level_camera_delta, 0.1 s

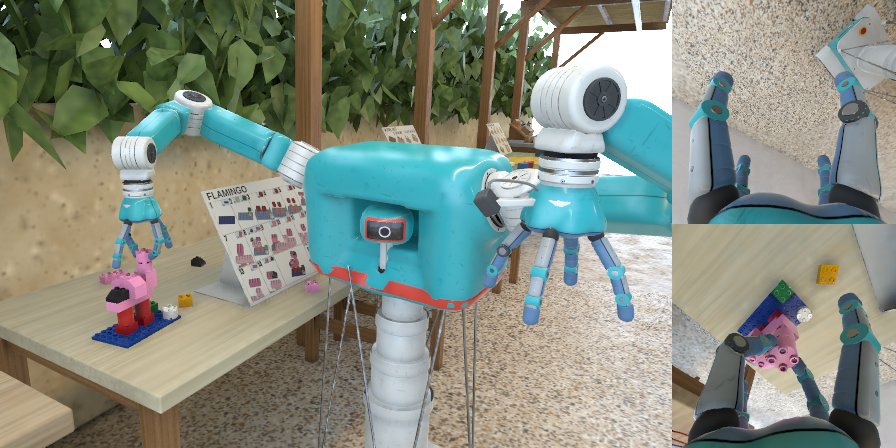R -405 323 1029, 1 100 0, 92 -1 -39, 25, tips 0 -20 122, 76 0 122, 0 19 122, -76 0 122. L 248 209 534, 0 100 0, -78 0 63, 126, tips 0 73 123, 73 0 123, 0 -73 123, -73 0 123. Base. Camera 482, 0 24 97, 100 -1 0

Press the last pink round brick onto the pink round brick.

R501506500500500500485t500524486i501500500m500466476r500500500 L500500500 B500500500
